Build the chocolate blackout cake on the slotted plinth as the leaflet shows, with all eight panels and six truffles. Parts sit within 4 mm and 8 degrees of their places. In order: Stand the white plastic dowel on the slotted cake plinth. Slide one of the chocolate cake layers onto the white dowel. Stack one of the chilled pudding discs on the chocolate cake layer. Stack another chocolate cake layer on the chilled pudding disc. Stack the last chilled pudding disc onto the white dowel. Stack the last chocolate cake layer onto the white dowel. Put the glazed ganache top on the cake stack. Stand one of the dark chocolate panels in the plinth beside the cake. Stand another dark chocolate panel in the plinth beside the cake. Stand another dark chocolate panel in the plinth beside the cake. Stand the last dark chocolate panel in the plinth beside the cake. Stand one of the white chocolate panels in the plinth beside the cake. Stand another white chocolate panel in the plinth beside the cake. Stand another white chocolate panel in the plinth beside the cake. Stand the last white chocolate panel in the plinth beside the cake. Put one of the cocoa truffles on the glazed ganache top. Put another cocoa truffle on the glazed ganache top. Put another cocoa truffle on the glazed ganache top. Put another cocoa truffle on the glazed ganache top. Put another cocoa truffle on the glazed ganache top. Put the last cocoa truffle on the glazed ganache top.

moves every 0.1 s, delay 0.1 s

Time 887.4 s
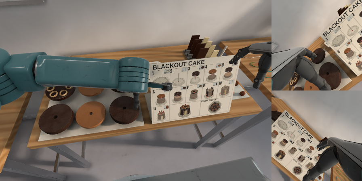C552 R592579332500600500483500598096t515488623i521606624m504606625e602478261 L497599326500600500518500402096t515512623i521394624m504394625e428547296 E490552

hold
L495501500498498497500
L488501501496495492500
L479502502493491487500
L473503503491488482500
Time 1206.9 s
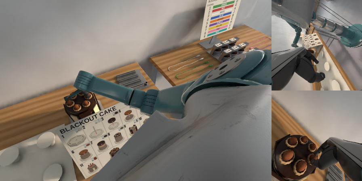C552 R434644355500600500451500587006t515534624i516564625m507544563e517600313 L365621184471587540421502438024t515480624i515426626m507457574e424578134 E452552

Rt500499500i500501500
Rt500498500i500502500
Rt500498500i500502500
Rt500497500i500503500
Rt500497500i500503500
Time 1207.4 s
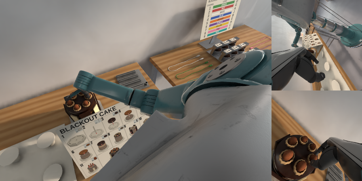C552 R434644355500600500451500587010t515531624i516567625m507544563e517600313 L365621184471587540421502438024t515480624i515426626m507457574e424578134 E452552

Rt500494500m500499505
Rm500498507
Rt500495500m500499509
R499493500
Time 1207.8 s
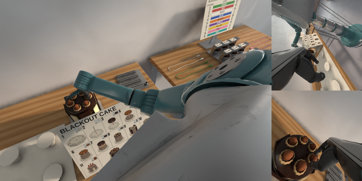C552 R434644356500600500451500587016t515525624i516570625m507543568e517600313 L365621184471587540421502438024t515480624i515426626m507457574e424578134 E452552

R499481500m499501504
R502473501i499500500m499501503
R506473504500498499500
R514478508500495499500
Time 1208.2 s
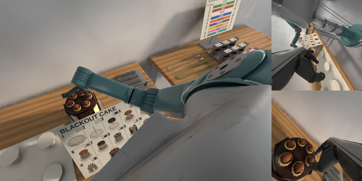C552 R435636356500600500451500587018t515523624i515570625m506543573e517599315 L365621184471587540421502438024t515480624i515426626m507457574e424578134 E452552

R524483514500492500500
R535486520500489500500
R543485525500487500500
R547484527500486500500
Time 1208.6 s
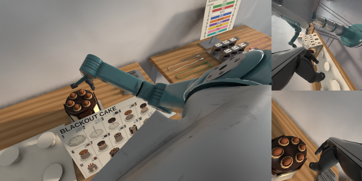C552 R446628362500600500440500580018t515523624i515570625m506543574e531598322 L365621184471587540421502438024t515480624i515426626m507457574e424578134 E452552

R547484528500485500500
R546484528499485500500
R546484527499485500500
R540486523500487500500
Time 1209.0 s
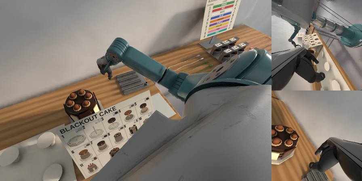C552 R466621374500600500424500565018t515523624i515570625m506543574e550591329 L365621184471587540421502438024t515480624i515426626m507457574e424578134 E452552

R531490518500490500500
R520494512500494500500
hold
R502500501
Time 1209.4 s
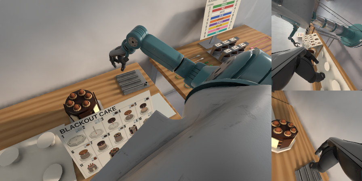C552 R478617381500600500416499555018t515523624i515570625m506543574e558586331 L365621184471587540421502438024t515480624i515426626m507457574e424578134 E452552

R500500500499500499500
R500500500
hold
hold
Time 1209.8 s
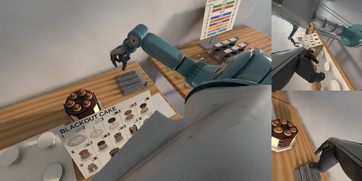C552 R478618381501600500416501555018t515523624i515570625m506543574e558586332 L365621184471587540421502438024t515480624i515426626m507457574e424578134 E452552

hold
hold
hold
hold
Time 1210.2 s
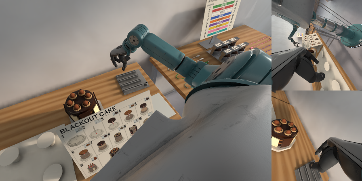C552 R478618381501600500416501555018t515523624i515570625m506543574e558586332 L365621184471587540421502438024t515480624i515426626m507457574e424578134 E452552

hold
hold
hold
hold
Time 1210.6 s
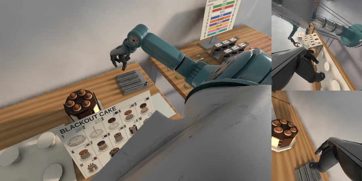C552 R478618381501600500416501555018t515523624i515570625m506543574e558586332 L365621184471587540421502438024t515480624i515426626m507457574e424578134 E452552

done
